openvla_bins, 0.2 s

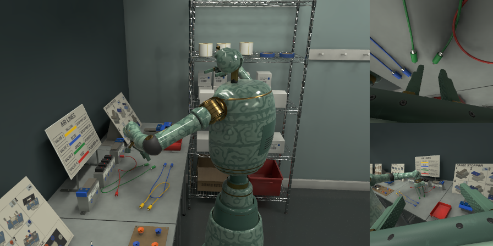R 176 -330 2038, -83 33 -44, -54 -30 79, 110. L -219 198 1747, 31 77 56, -65 -26 72, 30. Base. Camera 834, 0 -94 -34

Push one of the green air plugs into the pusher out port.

128 128 128 128 128 128 255 123 139 136 128 157 138 71 128 128 128
